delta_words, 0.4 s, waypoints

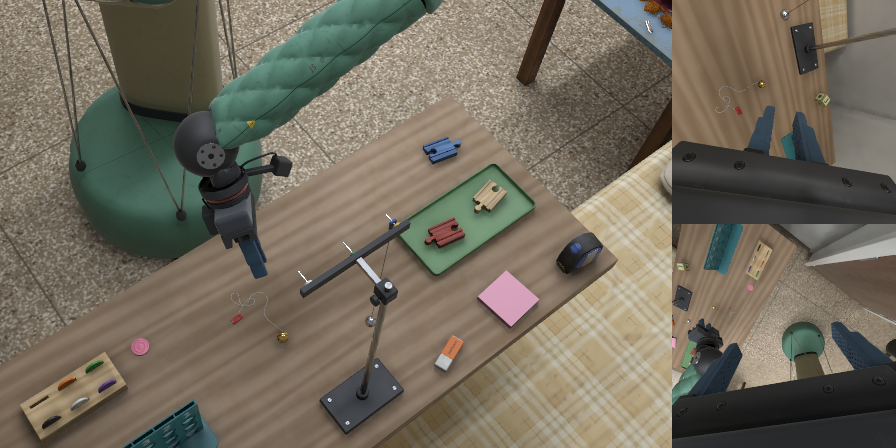R -409 734 586, 0 100 0, -99 0 13, 110. L -54 1115 590, 33 85 -41, 9 -46 -88, 24. Camera 1312, 5 86 51, 100 -5 0

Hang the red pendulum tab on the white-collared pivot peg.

R right 0 L left 37 down 90 near 10 tipaway 11 ccw 20 tipleft 18
